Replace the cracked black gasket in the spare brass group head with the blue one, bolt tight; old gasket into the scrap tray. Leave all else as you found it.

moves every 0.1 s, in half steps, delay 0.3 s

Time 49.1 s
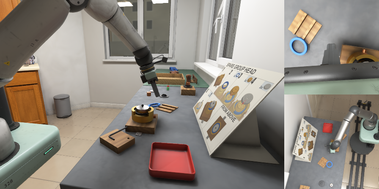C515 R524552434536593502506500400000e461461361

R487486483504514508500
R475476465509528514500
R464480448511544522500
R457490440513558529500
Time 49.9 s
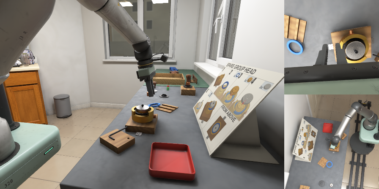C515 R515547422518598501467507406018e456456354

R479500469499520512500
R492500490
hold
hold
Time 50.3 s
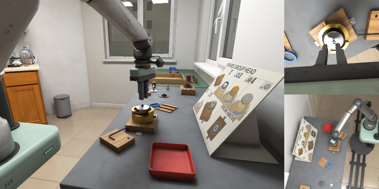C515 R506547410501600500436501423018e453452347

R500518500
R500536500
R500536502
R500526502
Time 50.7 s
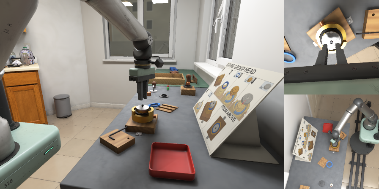C515 R506548409500600500436500424018e452452346

R500514500
hold
hold
hold
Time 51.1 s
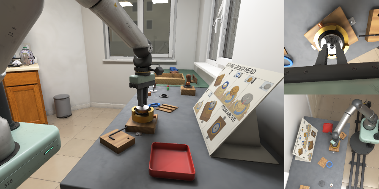C515 R506555410500600500436500424018e455454348

R500500500500500500482
hold
hold
hold
R500500500500508500500
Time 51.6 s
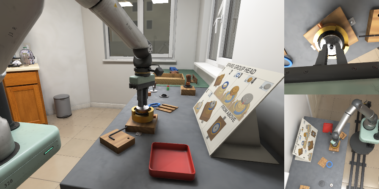C515 R506555409500600500436500424013e455454348

R500500500500546500500
R500500500500588500500e485490519
R500500500500606500500
R500500500500608500500
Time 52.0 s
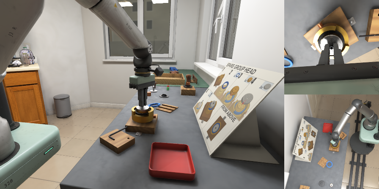C515 R506555409500600500434500425009e455454348

R500500500500608500500
R500500500500600500500e485494519
R500500500500560500500
R500500500500514500500
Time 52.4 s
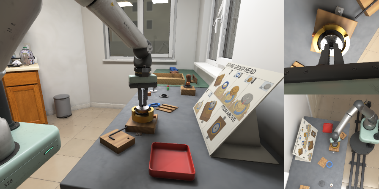C515 R506555409500600500400500490009e451451353

R500500500500462500500
R500500500500420500500
R500500500500402500500
R500500500500400500500e519510475
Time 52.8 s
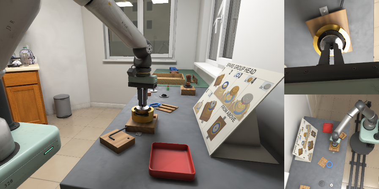C515 R506555409500600500407500537009e449451356

R500500500500400500500
R500500500500400500500
R500500500500402500500e521514473
R500500500500402500500
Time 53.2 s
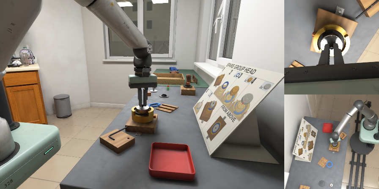C515 R506555409500600500405500469009e452452352

R500500500500400500500
R500500500500400500500e523520471
R500500500500402500500
R500500500500408500500
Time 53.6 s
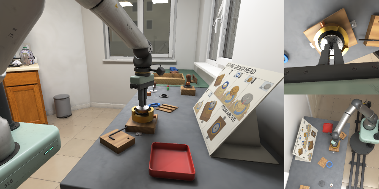C515 R506555409500600500445500417009e456455346

R500500500500444500500
R500500498500482500500
hold
hold
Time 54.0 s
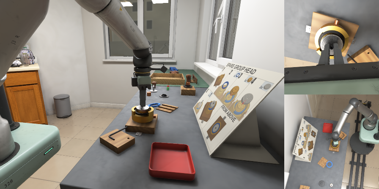C515 R506555410500600500526500403009e461459340

R500502500500500502521
hold
R500500500500500500500
hold
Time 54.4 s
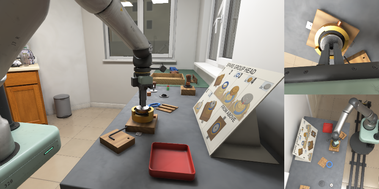C515 R506555409500600500534500406009e461459339

R502500500500506496540
R506500500499532478540e469470519
R508498500498560458515
R504502502502568450500
